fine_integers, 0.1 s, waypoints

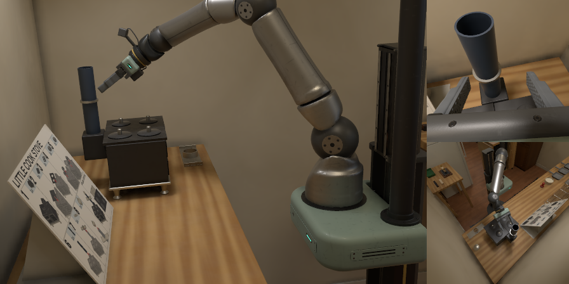R 618 -386 319, 81 -10 -58, -12 -99 0, 80. Base. Camera 481 1194 606, -11 -95 -30, -99 13 -5
61822,-38621,31868,27350,-1643,14142,7954,0,0,0

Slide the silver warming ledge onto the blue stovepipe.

56057,-42029,28653,27216,-1686,14289,8554,-1,49,0
